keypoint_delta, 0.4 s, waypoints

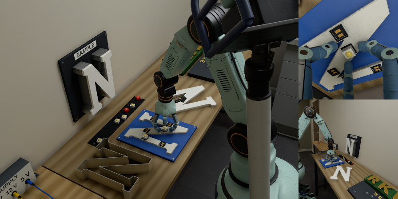R 21 907 1015, -4 100 1, -1 1 -100, 43, tips 0 -30 147, 25 14 147, -25 15 146. Base. Camera 1798, -3 60 80, 100 5 0

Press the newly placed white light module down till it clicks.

R496485476506500498506499498t500500500i500500500m500500500 B500500500
